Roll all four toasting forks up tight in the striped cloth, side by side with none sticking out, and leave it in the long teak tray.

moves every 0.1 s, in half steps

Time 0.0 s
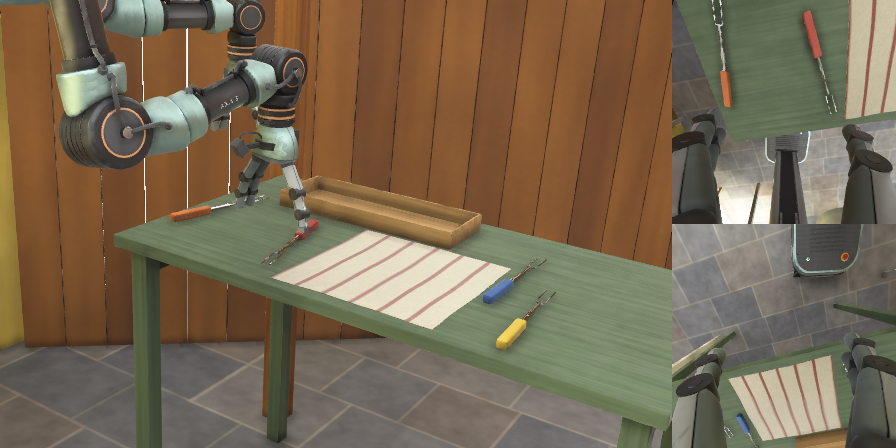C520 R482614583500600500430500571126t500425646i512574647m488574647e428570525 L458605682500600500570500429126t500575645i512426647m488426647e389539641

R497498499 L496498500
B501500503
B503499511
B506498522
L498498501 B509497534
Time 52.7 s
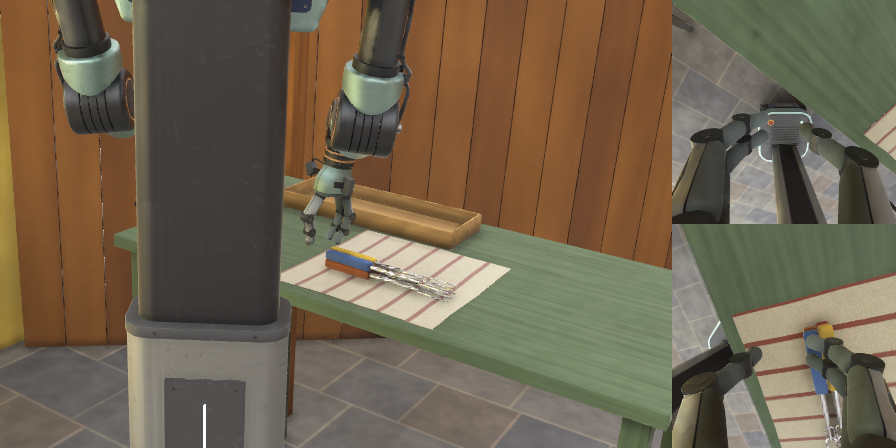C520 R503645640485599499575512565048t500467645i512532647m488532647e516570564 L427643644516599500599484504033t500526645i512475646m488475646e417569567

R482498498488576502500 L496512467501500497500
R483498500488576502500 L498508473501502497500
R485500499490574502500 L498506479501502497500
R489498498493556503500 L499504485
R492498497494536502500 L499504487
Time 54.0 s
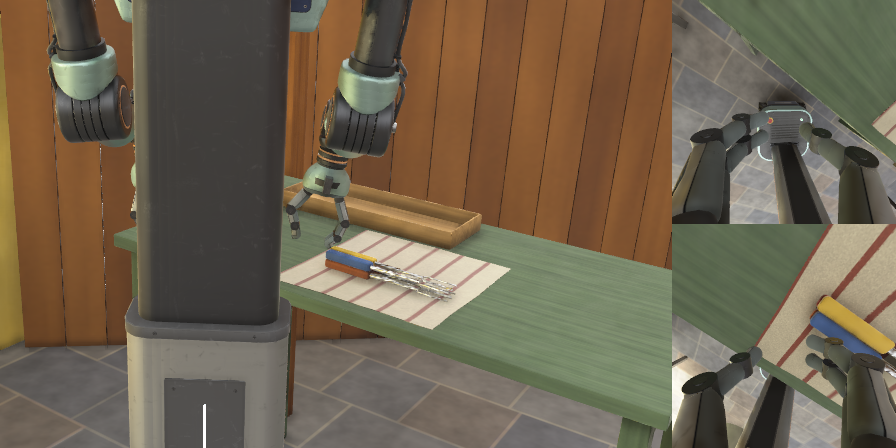C520 R499645641482598499598518504048t500467645i512532647m488532647e514570564 L427645638518598500598482503033t500526645i512475646m488475646e416570560

hold
hold
hold
B499500497
B498501489
B495501476
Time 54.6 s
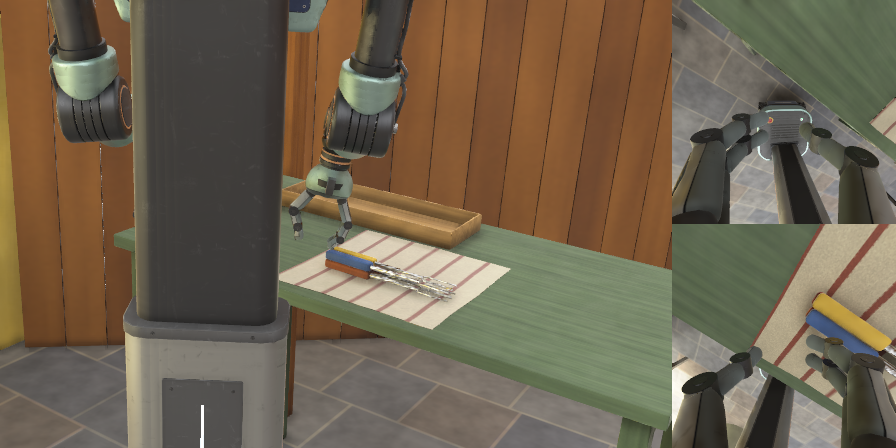C520 R500646640482598499598518502048t500467645i512532647m488532647e515570563 L428645638518598500598482502033t500526645i512475646m488475646e416570560

B492502462
B489503450
B488504441
B486504432
B485504427
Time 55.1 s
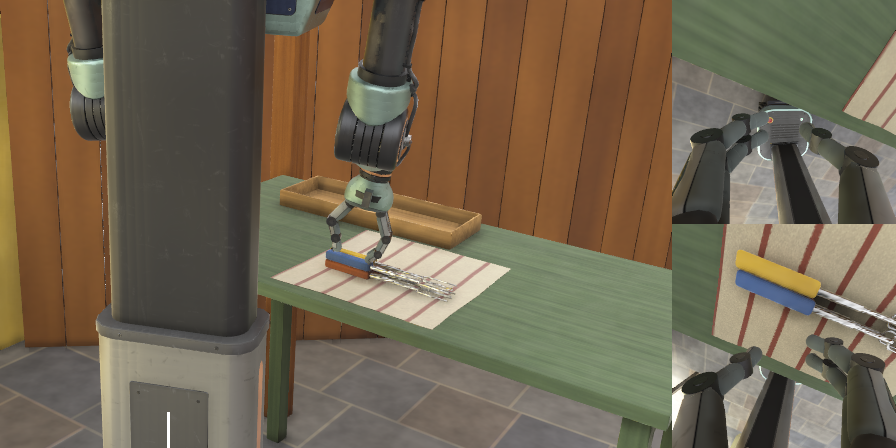C520 R521646623482598503596518481048t500467645i512532647m488532647e518570547 L450645637517598496596482480033t500526645i512475646m488475646e421570563

B485504426
B485505425
B485505426
B486504433
B487503440
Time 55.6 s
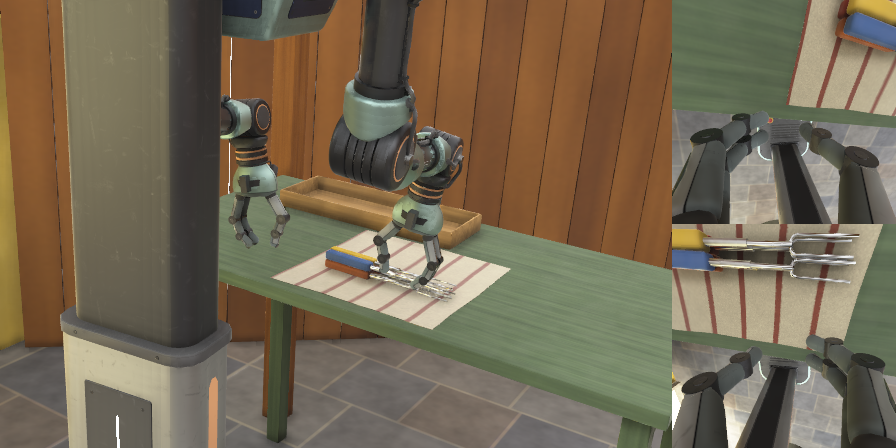C520 R539646600483598508589518458048t500467645i512532647m488532647e518570524 L474645631516598492589483457033t500526645i512475646m488475646e429570567

R497498499 B489503449
B492502461
B495501473
B498501486
hold
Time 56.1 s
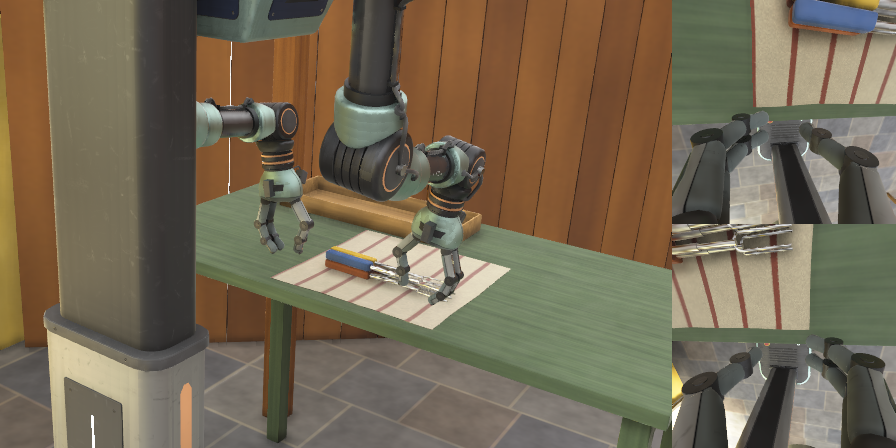C520 R546645586484598510582518446048t500467645i512532647m488532647e515570514 L486645625514598490582483446033t500526645i512475646m488475646e433570568

hold
hold
hold
hold
hold
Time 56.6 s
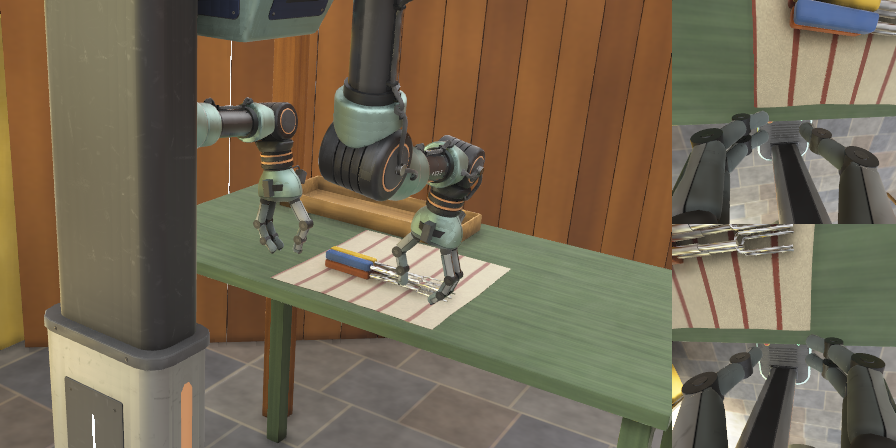C520 R546645586484598510582518447048t500467645i512532647m488532647e515570514 L486645625515598490582482446033t500526645i512475646m488475646e432570568

hold
hold
R501518508499500496500t500505500i500495500m500495500 L503520507504500505500
R504538516498500494500 L507540512508500510500
R506546517495500493500t500505500i500495500m500495500 L509546513509500512500
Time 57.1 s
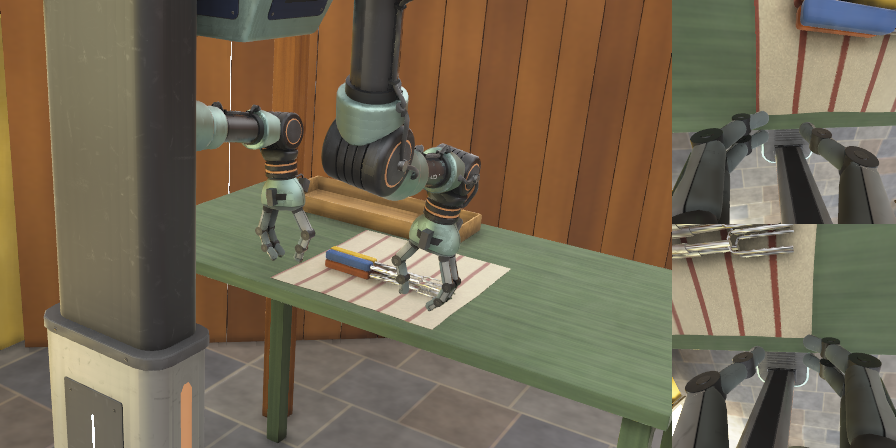C520 R547651588487599508583515446040t500471645i512528647m488528647e516570517 L487651627510599493583488445033t500526645i512475646m488475646e435570569

R506542515495500491500m500498500 L507544512509500512500
R504538509496500491500t500510497i500492498m500493498 L505540507506498510500
R501532504496500491500t500504499i500497499m500497499 L501534504505500507500
R498526501495500493500t500510497i500492498m500492498 L501526502506500504500
R499518503498500494500t500496501i500502501m500502501 L499520498504500505500
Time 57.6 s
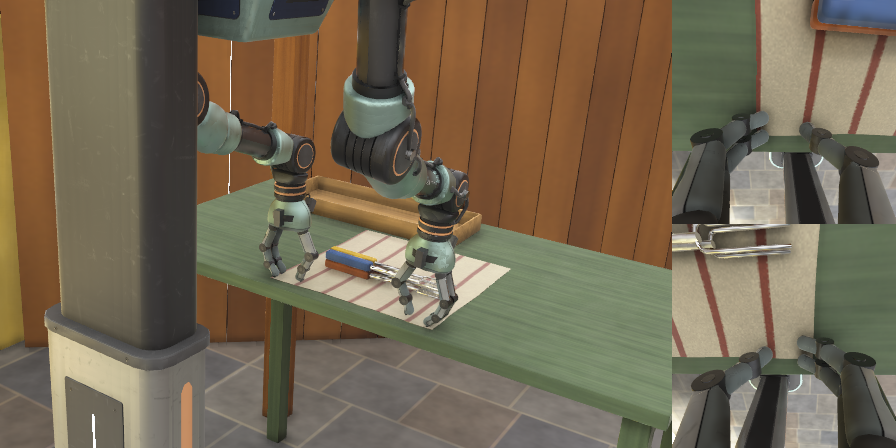C520 R548660590494600504584507446024t500480643i512521645m488521645e518567524 L488661629502600499584497445033t500526645i512475646m488475646e440568575

R498510501499500496500t500495502 L501510497
R497504499i500505502 L499506498i500499501m500499501
Ri500505502m500504502 L499506498500500500500
Ri500505502m500505502
Ri500506502
Rt500505500i500499502m500499502 Lt500496500i500502501m500502501
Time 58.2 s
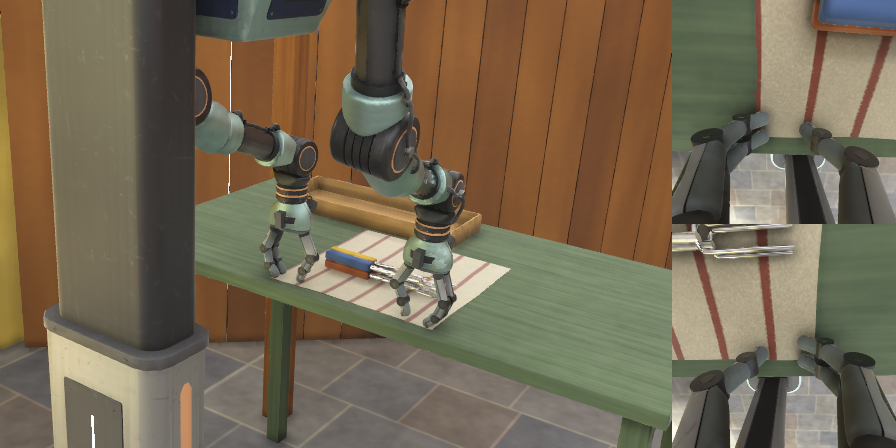C520 R548661591496600503584506446032t500474646i512522646m488523646e518567525 L488661630501600500584499445033t500526645i512476646m488476646e442567575

R499506498501500502500i500497501m500497501 L500506496497500497500i500503501m500503501
R497506499501500504500t500505500i500497501m500497501 L504506494t500495500i500504501m500504501
R494508502502500506500t500505500i500496501m500496501 L506506493496500495500t500496500i500504500m500504500
R492508501502500506500t500505500i500496501m500496501 L505508492t500496500i500504500m500504500
R490506502504500505500t500505500i500496501m500496501 L503508492496500495500t500496500i500504500m500504500
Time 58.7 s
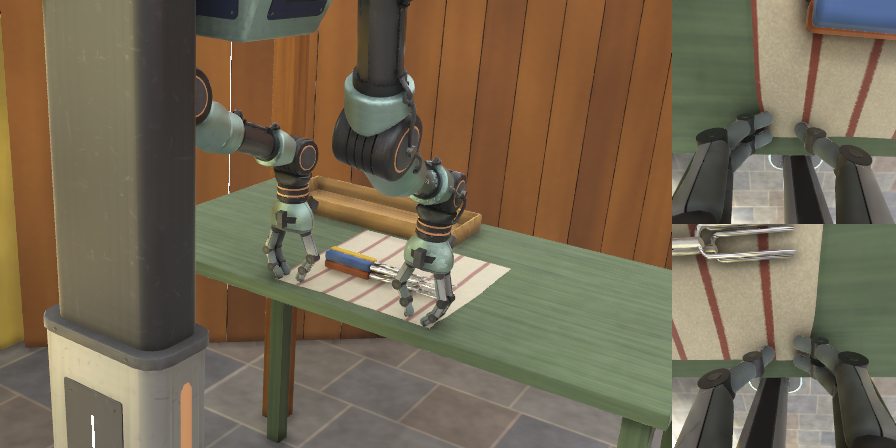C520 R547661591494600504584507446018t500482646i512517646m488517646e519567526 L489661629503600499584497446022t500519645i512480646m488480646e442567576

R487508501t500505500i500496501m500496501 L505506490t500496500i500504501m500503501
R489508500502500506500t500505500i500496500m500496500 L503506490496500495500t500496500m500503501
R489506500502500506500t500505500i500496501m500496501 L505506490t500496500i500503501m500503501
R489506500502500506500t500505500i500496501m500497501 L503506492496500495500t500496501i500504501m500503501
R489506500502500506500t500505500m500497501 L505506490494500496500t500496501i500504501m500503501
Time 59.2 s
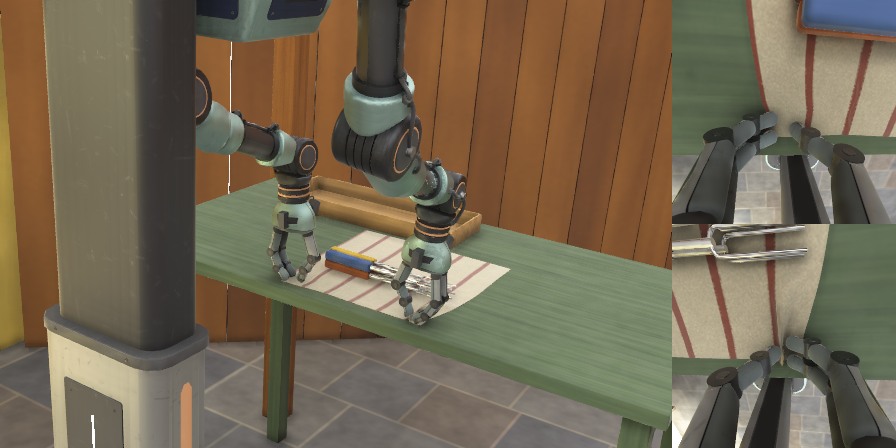C520 R546661592492599506583510446005t500488646i512510646m488510646e519567525 L491661628505600498584494446012t500514645i512485646m488485646e442567575

R491506499t500505500i500496501m500496501 Lt500495500i500504501m500503501
R493506498501500504500t500505500i500496501m500497501 L502508493497500497500t500494500i500504501m500504501
R493506498t500506500m500496501 L502506493t500494500i500504501m500504501
Rt500502499i500500501m500495500 L500506494t500494500i500504501m500504501
Ri500501500m500495500 Lt500493499i500504500m500504500
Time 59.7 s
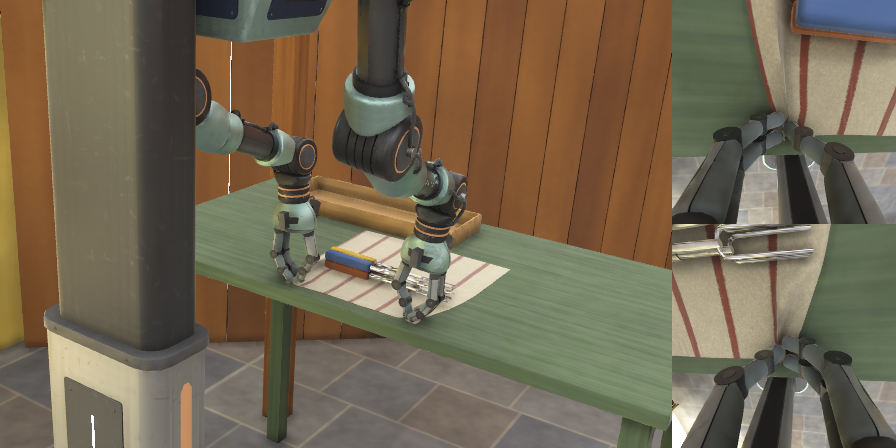C520 R545660593489599508583513446000t500491647i512506647m488506647e519567525 L492661628508600496584491446000t500508647i512492647m488492647e441567576

Rt500513494i500492497m500493497 Lt500497499i500500499m500505500
Rt500522489i500486493m500488493 Li500500499m500505500
Rt500528484i500481490m500483490 Lt500496498i500501500m500501500
Ri500482491 Lt500487494i500507498m500506497
R496502495 L498504494t500479489i500514495m500512494
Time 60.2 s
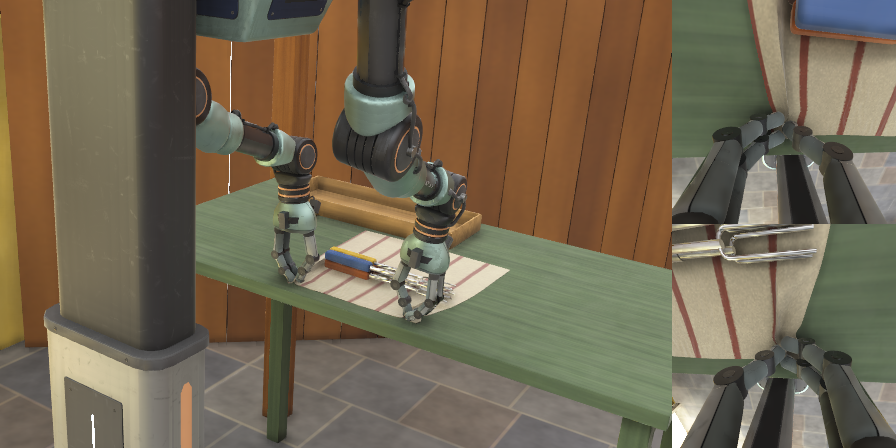C520 R545661593489599508583513446000t500493646i512505646m488503646e519567525 L492661628508600496584491446000t500507647i512492646m488494647e441567576

R499486498501500504500t500526485m500485492 L499488498497500499500t500473484i500518491m500517491
R504468500502500506500 L501470502496500495500
R511458506504500505500 L502458510
R509460507 L504460511
R504476505501500502500 L504474509
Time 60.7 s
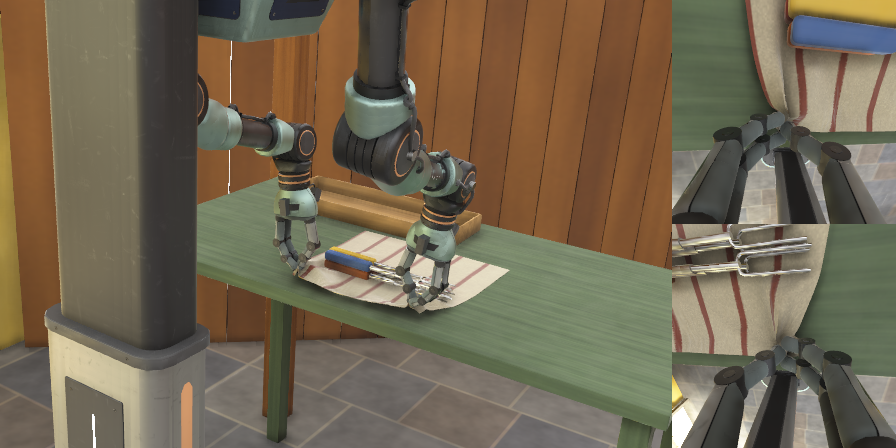C520 R546654595486599510583517446000t500493646i512505646m488502645e519568523 L492654629510599494583488446000t500504646i512493646m488496645e440568574

R501490502
hold
L499498498
hold
hold
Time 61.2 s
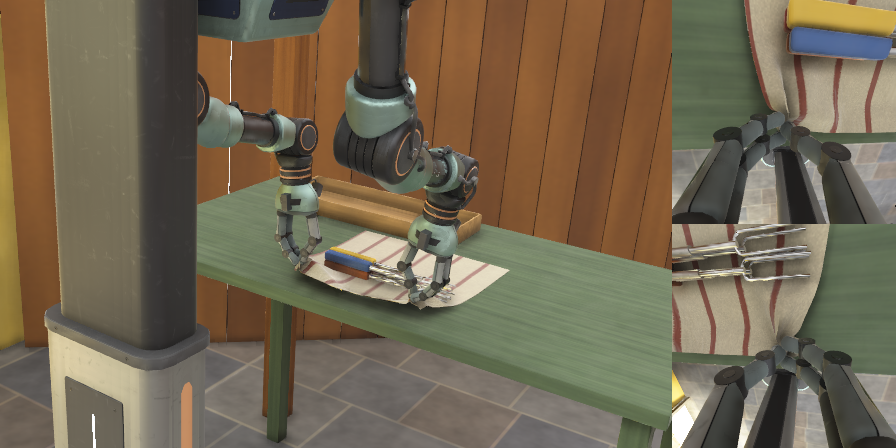C520 R546653595485598509582518446000t500493646i512505646m488502645e519567524 L493653630510599494583488446000t500504646i512493646m488496645e440568575

hold
hold
R515488518 L511488522499500498500
R531476535 L522474545
R540468549 L531466559
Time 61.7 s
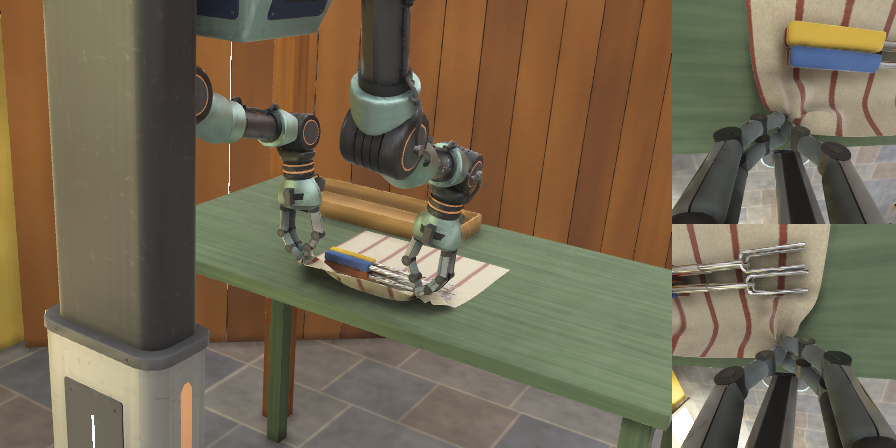C520 R550650599485598510582518446000t500493646i512505646m488502645e522566528 L495650635511599494583488446000t500504646i512493646m488496645e442566579

R539468551 L535466557
R541464555499500498500 L538464560501500504500
R538468554500500496500 L539472556504500505500
R535488551505500490500 L537492550509500501500
R531510546509500486500 L529512542514500497500
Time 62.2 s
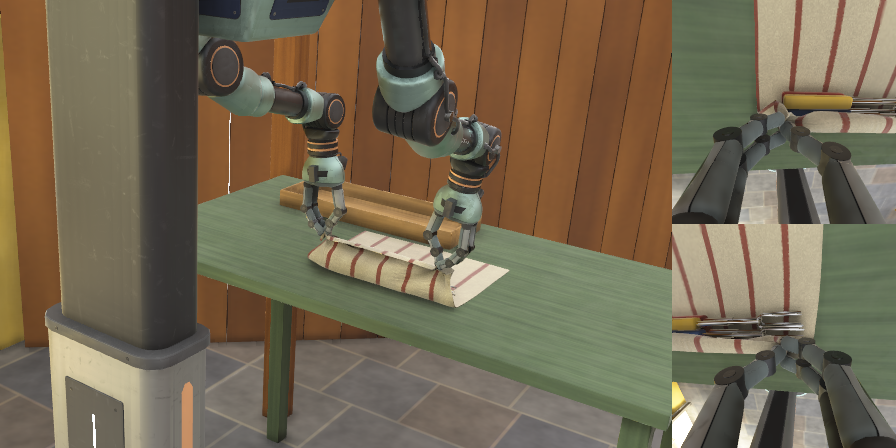C520 R560644614489599510583515446000t500493646i512505646m488502645e533557541 L505644651509600496584491446000t500504646i512493646m488496645e452556596

R519524533514500486500 L518522530519500493500
R512528521517500487500 L509526518521500488500
R505524507515500490500 L502524506517500489500
R502516499513500491500 L500518500513500491500
R501508497 L499510498509500495500
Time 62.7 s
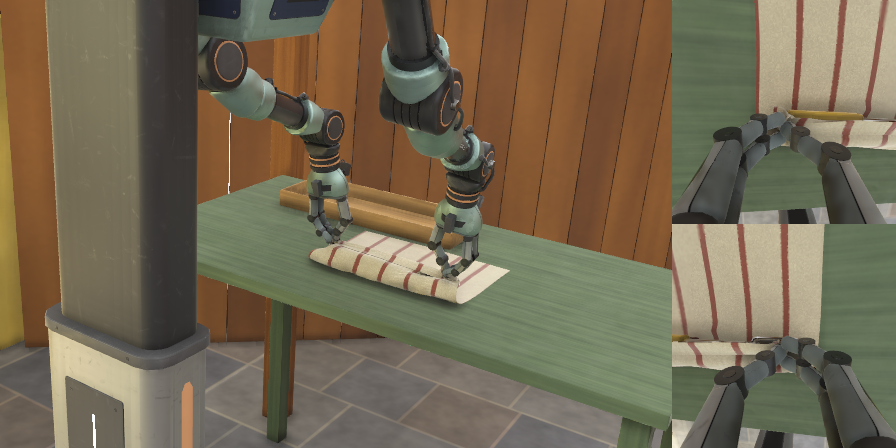C520 R564651620499597523584513448000t500494646i512505646m488502645e534555543 L508651656516598511583493444000t500504646i512493646m488496645e452556596

R499502498
hold
hold
hold
hold
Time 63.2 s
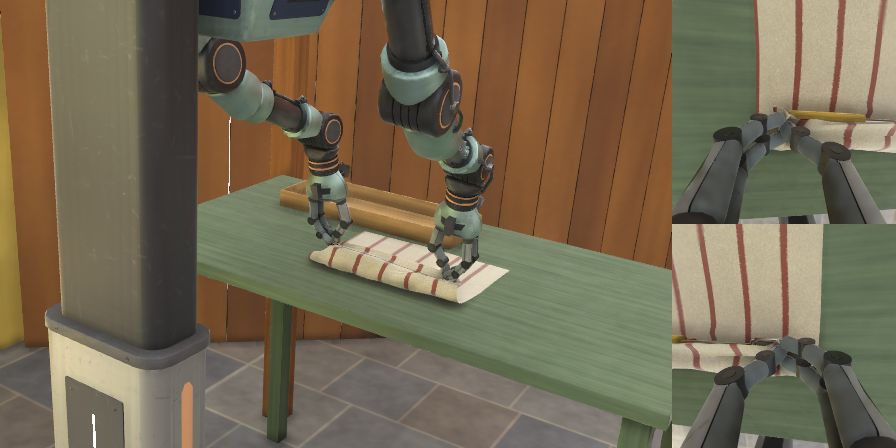C520 R564651620499597524584513448000t500494646i512505646m488502645e534555543 L509651656517598513583493444000t500504646i512493646m488496645e452557595

hold
R502498495 L496498500
R506498493t500518490i500488494m500491495 L492498501t500484490i500512494m500509495
R508498493t500500496i500504498m500507499 L489498504t500502496i500497498m500494499
R507496491t500484499i500517500m500520501 L489498504t500518499i500485500m500482501
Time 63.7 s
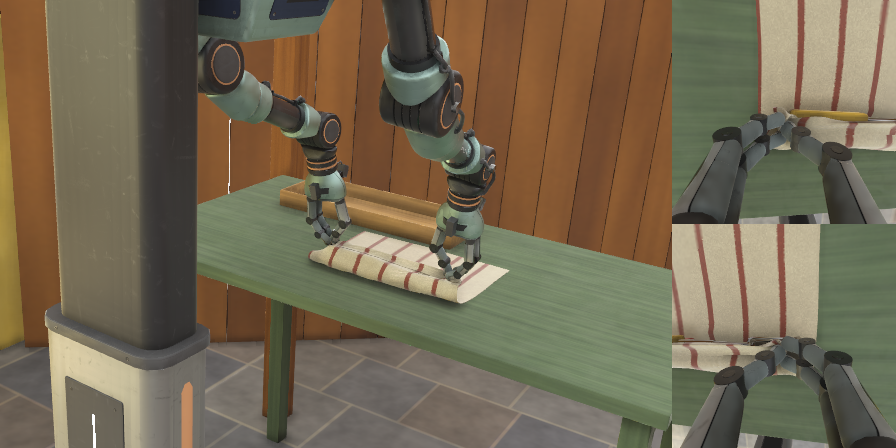C520 R565651620499597524585513448000t500493645i512506646m488503645e534556543 L508651657517598513583493444000t500505645i512493645m488496645e451557595

R507496491t500480500i500520501m500523502 L489496504t500522500i500481501m500479502
R505496492t500481501i500517501m500519501 L491496504t500520502i500484502m500483502
R506496493t500492501i500508501m500508501 L493496503t500509501i500493501m500492501
R506492493t500498500 L493492503498500501500t500502500
R505474496492500501500 L494474500493500509500
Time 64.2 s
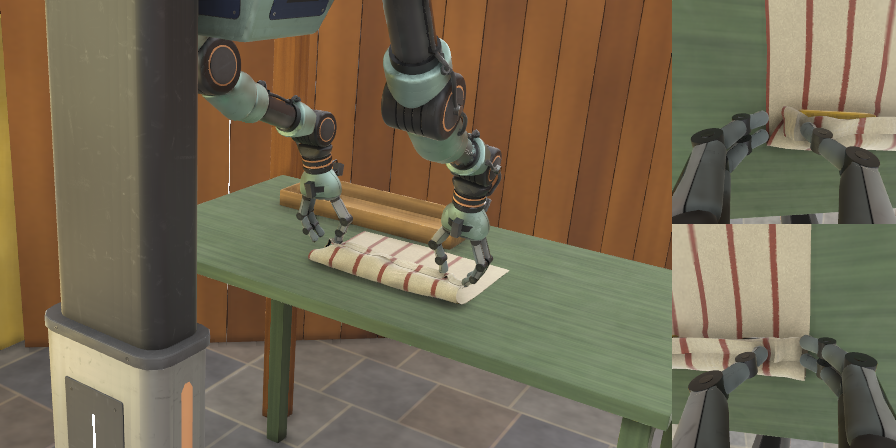C520 R567651618499597523584513448035t500473645i512525647m488525647e535556541 L506651658517598513583493444035t500527645i512475647m488475647e450557596

R500454494484500504500 L497452497488500518500
R491436487484502508500 L496436484482500515500
R479430467485502510500 L488428468482500509500
R469430454489500511500 L475430447483500500500
R464432445494500513500 L472432438484502491500
